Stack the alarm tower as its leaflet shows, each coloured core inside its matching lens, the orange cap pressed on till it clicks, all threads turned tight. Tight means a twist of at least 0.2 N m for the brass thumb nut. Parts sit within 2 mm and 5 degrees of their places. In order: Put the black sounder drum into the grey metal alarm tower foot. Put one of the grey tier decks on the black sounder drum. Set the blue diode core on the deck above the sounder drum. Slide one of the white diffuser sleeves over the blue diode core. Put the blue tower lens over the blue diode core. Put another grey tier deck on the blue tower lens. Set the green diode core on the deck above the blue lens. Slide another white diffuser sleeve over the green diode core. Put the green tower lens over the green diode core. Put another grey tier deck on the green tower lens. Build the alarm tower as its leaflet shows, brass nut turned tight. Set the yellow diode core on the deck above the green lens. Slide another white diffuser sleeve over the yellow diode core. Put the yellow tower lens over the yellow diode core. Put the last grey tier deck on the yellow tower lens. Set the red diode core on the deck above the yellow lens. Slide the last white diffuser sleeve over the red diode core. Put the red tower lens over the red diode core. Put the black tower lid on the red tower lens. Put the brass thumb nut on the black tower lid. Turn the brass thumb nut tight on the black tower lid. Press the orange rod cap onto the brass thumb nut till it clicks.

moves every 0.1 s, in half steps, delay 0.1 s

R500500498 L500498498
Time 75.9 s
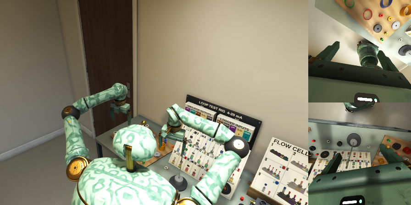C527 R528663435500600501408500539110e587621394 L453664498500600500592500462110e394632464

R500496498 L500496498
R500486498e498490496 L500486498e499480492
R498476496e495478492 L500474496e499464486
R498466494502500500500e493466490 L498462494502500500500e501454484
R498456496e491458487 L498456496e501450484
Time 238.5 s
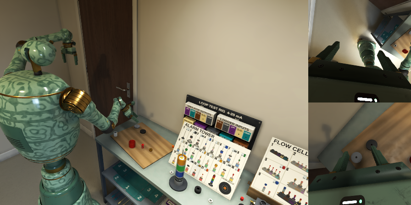C527 R475707574566574510516500401064e432672494 L336609618500600501592500460110e283572573

R497540522502496502500
R502524504
hold
hold
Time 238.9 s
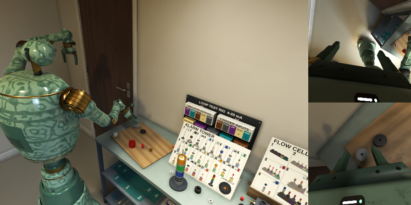C527 R474714579566574512518500402064e432669500 L337609618500600501592500460110e283572573

hold
R504510500
R508524499
R510542499
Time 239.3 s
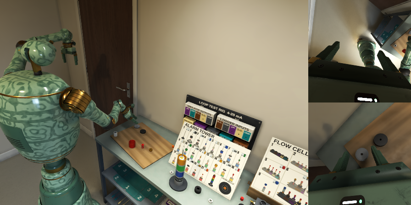C527 R474716579566574512518500402064e432669500 L336609618500600501592500460110e283572573

R510552499
R504546500
R500532500
R498518500
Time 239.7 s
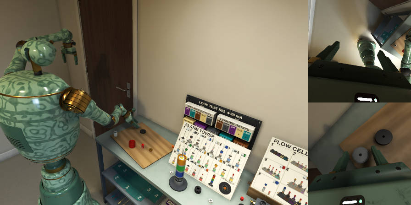C527 R476726579566574512518500402064e432667502 L337609618500600501592500460110e283572573

R500510498
R500504498
hold
hold
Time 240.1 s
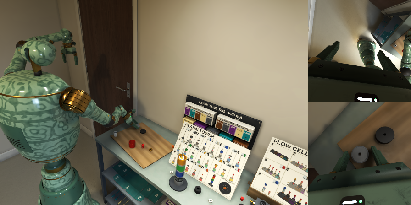C527 R476728579566574512518500402064e432666503 L336609618500600501592500460110e283572573

R500500500500502500482
hold
R498498500500500500500
hold
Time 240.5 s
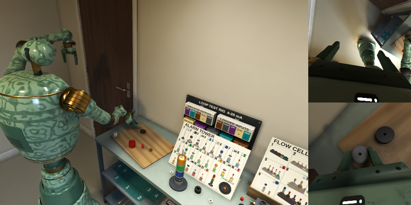C527 R476728579566574512517500402049e432666504 L336609618500600501592500460110e283572573

R500490498500500500497
R500474500
R502448498
R504418496
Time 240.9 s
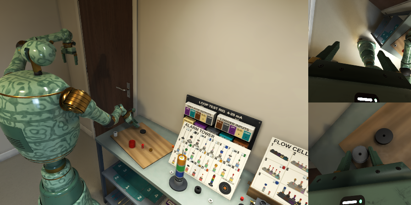C527 R476724579566574512518500402049e432667503 L336609618500600501592500460110e283572573

R513410477
R529424446500504500497
R543444419500504500497
R552458402500506500497
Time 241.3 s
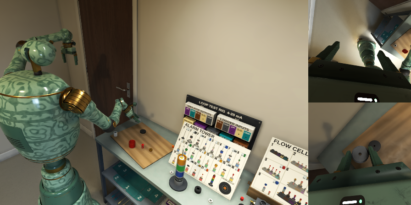C527 R480708572566575512517501401049e434671495 L336609619500600501592500460110e283572573

R552468399498506500500
R554472398498506498500
R554472398498506498500
R554472398498506500500e527508422
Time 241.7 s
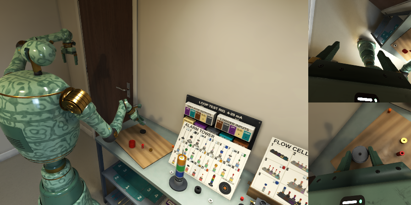C527 R490701552566574510514500401049e439677479 L336609618500600501592500460110e283572573

R554470396500506500500
R554472398500506500497
R552472399498506500500
R552472400498506500497
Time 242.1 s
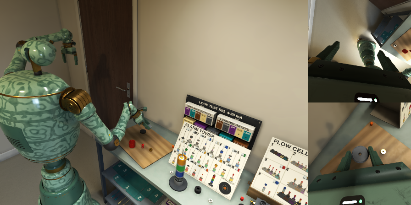C527 R501695530566575507510501401049e444678462 L337609618500600501592500460110e283572573

R552470399500506500497
R552470399500506500500
R552470399
R550472401498504500500
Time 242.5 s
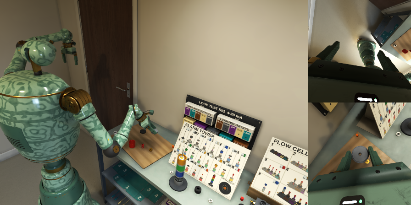C527 R512689509566575505507501400049e448676447 L337609618500600501592500460110e283572573

R550470401498506500500
R550466403500508498497e504478442
R550458405500508498497e503480450
R548452405500508500500e505478460
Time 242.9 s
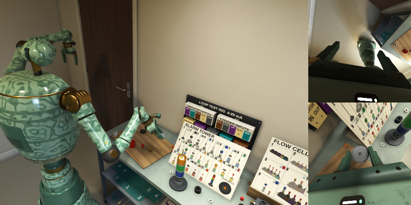C527 R522682489567574502503500400049e450671432 L337609618500600501592500460110e283572573

R546444409500510500497e510478467
R544438411498510500497e515478477
R543432417498512500497
R541426419500512500497
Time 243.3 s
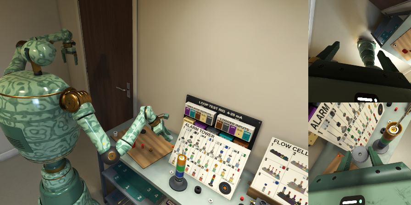C527 R532670470566575498497500400049e452666425 L336609618500600501592500460110e283572573

R539424421500514500500
R539424421498514500500
R541440419498510498500
R545468415500506498500
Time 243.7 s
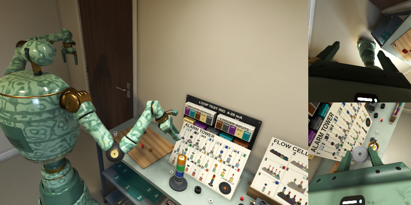C527 R541654453566575492488500401049e459660423 L336609618500600501592500460110e283572573

R537496427
R523518454
R509524479
hold
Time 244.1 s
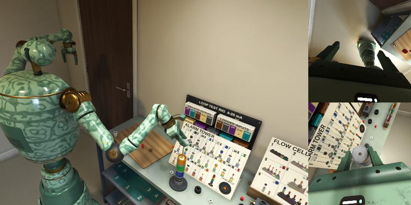C527 R547655441566575491486501401049e459657420 L337609618500600501592500460110e283572573

hold
R500500500
hold
R500504500
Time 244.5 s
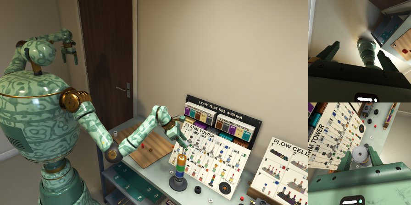C527 R547656440566574491486500401049e458658419 L336609618500600501592500460110e283572573

R500508500
R500514500e494510504
R500520500
R498534500
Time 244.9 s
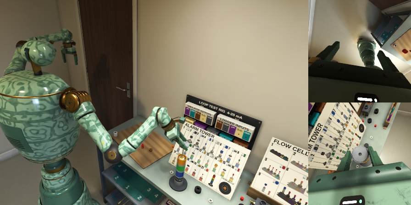C527 R547658440566574491486501401049e457659420 L336609618500600501592500460110e283572573

R498554498498500500500
R498568498
R500568498
R500556500
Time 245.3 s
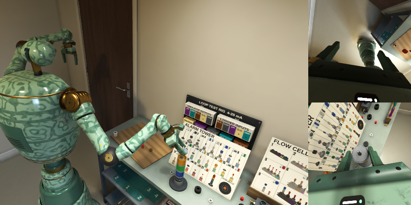C527 R547670440566574490486500401049e453662419 L337609618500600501592500460110e283572573

R498538500
R498522500
R498514498
R500508500
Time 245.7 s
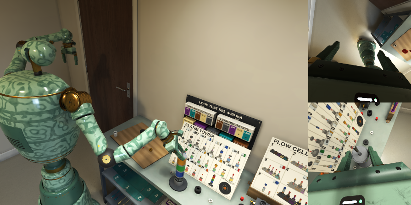C527 R547677440566574490486500401049e450664418 L336609618500600501592500460110e283572573

hold
R500502500
hold
hold
R500502498500500500515
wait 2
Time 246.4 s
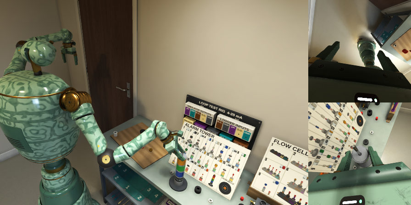C527 R547678440566574490486500401049e449664418 L336609618500600501592500460110e283572573

hold
R492494503
R478490503
R454484509e474518504
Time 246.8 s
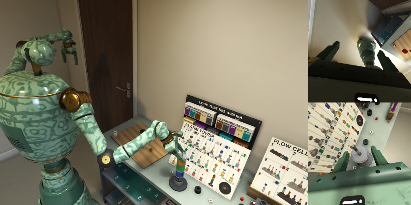C527 R547678441566574490486500401064e449664418 L337609618500600501592500460110e283572573

R427476515500502502500e462528506
R416484533500504500468e461532513
R421508557500508500500e466534526
R435530576500512502500e473536544
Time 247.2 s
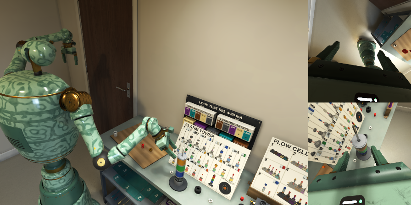C527 R534674444566574489485500401055e442669419 L336609618500600501592500460110e283572573

R443540584500514502500e477536556
R447544586500512500500e478536560
R447544586500510500500
R445542588502508500500
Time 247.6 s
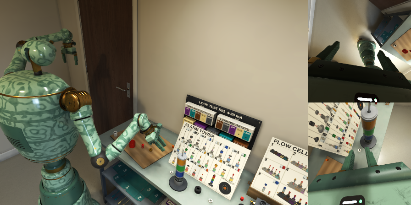C527 R521682461565574484476500403032e437677429 L337609618500600501592500460110e283572573

R445542588502506500500
R445544586
R447544586500498502500
R445544586500494502500
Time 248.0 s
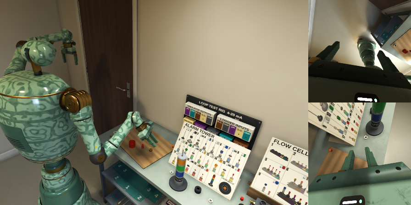C527 R510691479564574481471500404032e431682441 L336609618500600501592500460110e283572573

R445542588500492500500
R445544588500488500500
R447544588500486500500
R449546583502486502500
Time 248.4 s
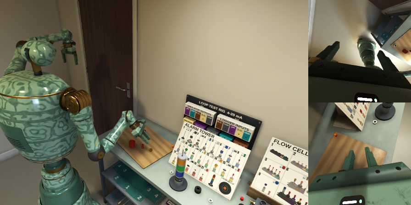C527 R498700498565574484477500403032e426685449 L336609618500600501592500460110e283572573

R455550577502486502500
R468550558500490500500
R486544531500494500500
R499530510
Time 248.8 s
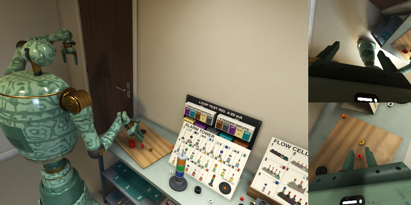C527 R489710513566574490485499401032e424685454 L336609618500600501592500460110e283572573

R502514500
hold
hold
hold
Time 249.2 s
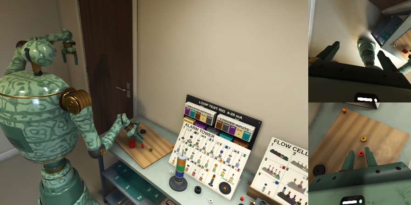C527 R489715515566574491486500401032e425685454 L336609618500600501592500460110e283572573

hold
R502498498
hold
hold
hold
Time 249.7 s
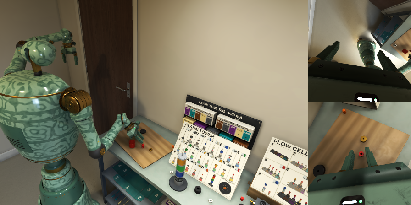C527 R489714515566574491486500401032e425685453 L336609618500600501592500460110e283572573

R504510498
R506522498
R508540497
R506550498
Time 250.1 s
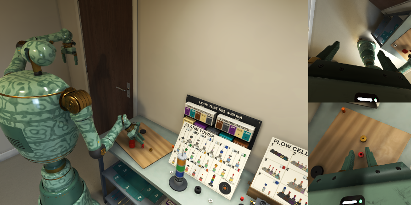C527 R490718515566574491486500401032e426685453 L336609618500600501592500460110e283572573

R502544498
R500528498
R500516500
R500510500
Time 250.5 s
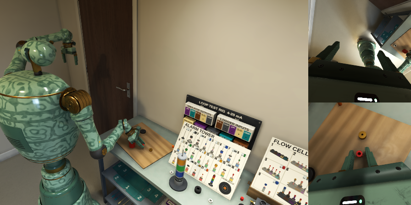C527 R491726514566574491486500401032e428684452 L336609618500600501592500460110e283572573

hold
hold
R500500500502500500482
hold
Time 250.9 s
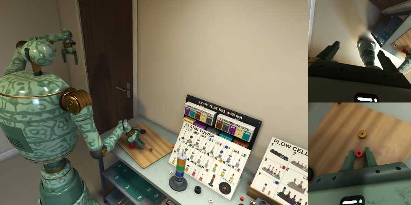C527 R491727514566574491486500401029e428684452 L336609618500600501592500460110e283572573

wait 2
R498496500500500500497
R498484500
R500466500
R502436498
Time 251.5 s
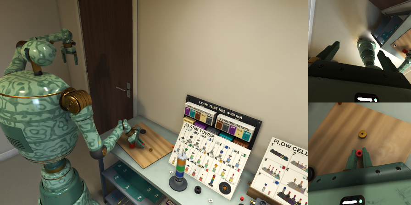C527 R491726514566574491486500401017e428684451 L337609618500600501592500460110e283572573

R506412494
R520410473
R539420451
R552436433
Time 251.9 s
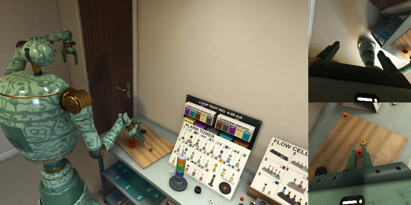C527 R493710512566574492487501401017e427685452 L336609618500600501592500460110e283572573

R559448422
R561454418
R561454418
R561452420
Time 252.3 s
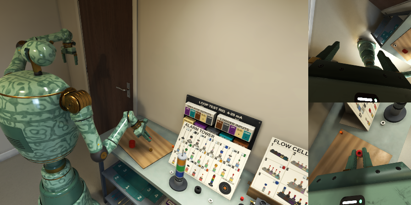C527 R504698497566574491487501401017e432683444 L337609618500600501592500460110e283572573

R561452420
R561454420
R559452420
R557448422
